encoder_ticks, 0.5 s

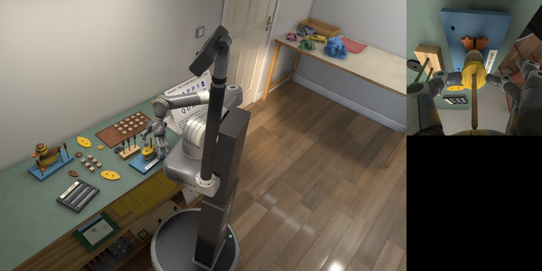R joints 100 91 76 134 -102 77 -163, 382 -82 907, 5 42 -91, -99 17 3, 44, tips 0 -35 158, 30 94 176, 0 32 160, -30 95 176. Torso joints 859. Base. Camera -350 1008 2202, 26 -70 -67, -90 -42 8
3187,3085,2915,3573,888,2926,197,44,0,-35,158,30,94,176,0,32,160,-30,95,176,859,0,0,2048

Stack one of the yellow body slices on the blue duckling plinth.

3179,3097,2870,3560,863,2896,201,29,0,-23,152,30,94,176,0,10,150,-30,95,176,859,0,0,2048
